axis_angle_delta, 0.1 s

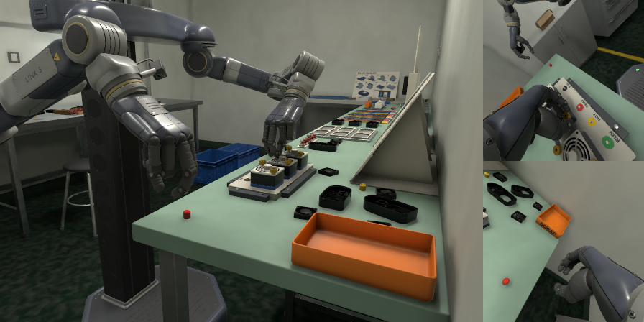R 452 -415 99, -1 0 -100, 100 0 -1, 24, tips 15 28 125, 24 66 126, 7 66 126, -10 40 66, -21 39 59. L 463 -3 68, 1 1 -100, 20 98 1, 12, tips 19 -34 123, 25 -61 125, 5 -61 125, -10 -42 57, -22 -42 52. Base. Camera 775 -791 267, -45 85 -26, 88 47 0

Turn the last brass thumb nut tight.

right position: 0.0 0.0 0.0; rotation: -0.96 -0.12 -0.26 0.1; gripper: 2.4; thumb: 0.0 0.0 0.0; index: 0.0 0.0 0.0; middle: 0.0 0.0 0.0; ring: 0.0 0.0 0.0; little: 0.0 0.0 0.0
left position: -0.1 -0.1 0.0; rotation: -0.03 -0.01 1.00 23.9; gripper: 1.4; thumb: -0.2 0.2 0.1; index: 0.0 0.0 0.0; middle: 0.0 0.0 -0.1; ring: 0.0 0.1 0.2; little: 0.1 0.1 0.2
base: 0.0 0.0 0.0
